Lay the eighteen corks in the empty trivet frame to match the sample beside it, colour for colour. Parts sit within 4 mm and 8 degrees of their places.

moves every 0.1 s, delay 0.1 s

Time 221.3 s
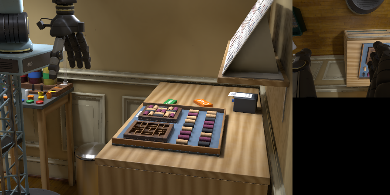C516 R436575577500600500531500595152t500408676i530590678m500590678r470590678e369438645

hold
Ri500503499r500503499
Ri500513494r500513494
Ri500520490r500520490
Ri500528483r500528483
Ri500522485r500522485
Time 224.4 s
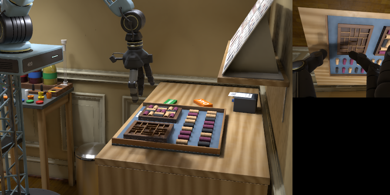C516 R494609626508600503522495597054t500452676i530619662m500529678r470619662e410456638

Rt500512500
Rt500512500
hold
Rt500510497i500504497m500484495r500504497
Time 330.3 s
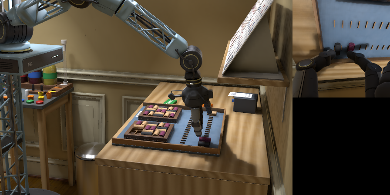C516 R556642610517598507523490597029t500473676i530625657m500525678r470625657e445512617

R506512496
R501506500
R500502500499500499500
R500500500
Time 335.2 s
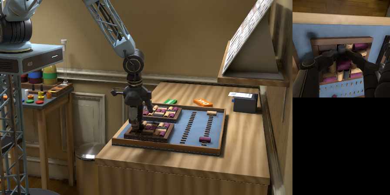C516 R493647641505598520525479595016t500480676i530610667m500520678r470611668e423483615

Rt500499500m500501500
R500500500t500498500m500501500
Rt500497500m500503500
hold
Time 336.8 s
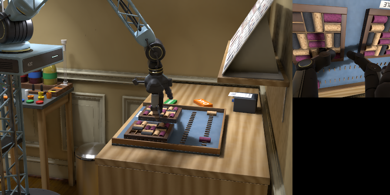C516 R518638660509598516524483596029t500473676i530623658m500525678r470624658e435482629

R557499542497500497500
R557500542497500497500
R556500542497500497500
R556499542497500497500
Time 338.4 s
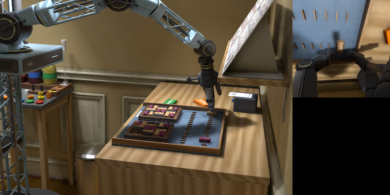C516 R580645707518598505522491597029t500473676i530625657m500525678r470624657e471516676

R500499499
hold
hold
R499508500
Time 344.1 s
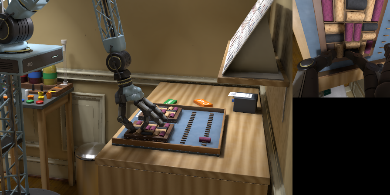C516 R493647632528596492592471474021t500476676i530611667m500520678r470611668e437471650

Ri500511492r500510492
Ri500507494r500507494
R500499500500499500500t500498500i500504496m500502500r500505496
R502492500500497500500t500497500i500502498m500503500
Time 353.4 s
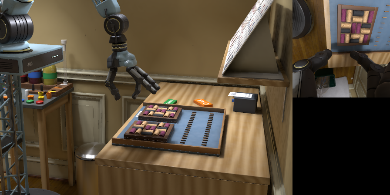C516 R481613635513599496596486476047t500463676i530624657m500534679r470625657e410448656

hold
hold
hold
hold
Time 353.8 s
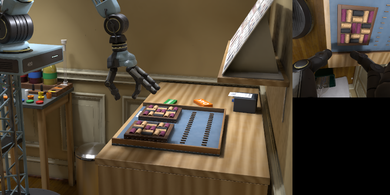C516 R481613635513599496596486476047t500463676i530624657m500534679r470625657e410448656

done
